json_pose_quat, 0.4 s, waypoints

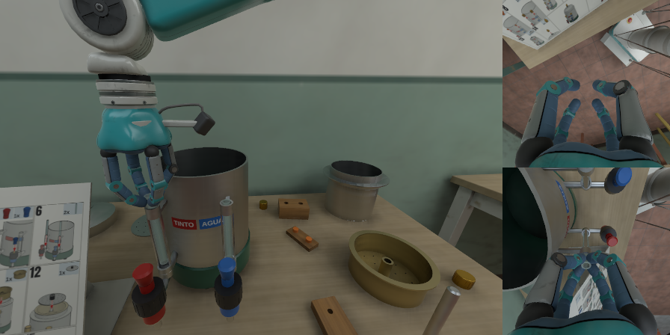R 444 -43 257, 1 1 -100, -34 94 1, 7, tips 0 -10 122, 10 0 122, 0 10 122, -11 0 122. L 354 352 332, 0 -1 -100, -10 -100 1, 30, tips 0 22 123, 22 0 123, 0 -22 123, -22 0 123. Base. Camera 156 -47 396, 80 -48 -35, -51 -86 0
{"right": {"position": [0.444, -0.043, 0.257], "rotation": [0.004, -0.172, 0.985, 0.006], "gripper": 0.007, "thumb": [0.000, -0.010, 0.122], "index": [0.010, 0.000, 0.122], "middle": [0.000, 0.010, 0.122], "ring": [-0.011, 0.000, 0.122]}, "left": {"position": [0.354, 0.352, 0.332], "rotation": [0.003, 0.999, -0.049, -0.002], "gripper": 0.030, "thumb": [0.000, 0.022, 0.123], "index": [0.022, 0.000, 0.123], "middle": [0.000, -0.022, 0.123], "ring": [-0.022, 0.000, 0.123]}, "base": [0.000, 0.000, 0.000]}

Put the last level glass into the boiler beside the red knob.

{"right": {"position": [0.444, -0.043, 0.251], "gripper": 0.000, "thumb": [0.000, 0.016, 0.102], "index": [-0.027, 0.000, 0.087], "middle": [0.000, -0.026, 0.089], "ring": [0.026, 0.000, 0.088]}, "base": [0.000, 0.000, -0.001]}
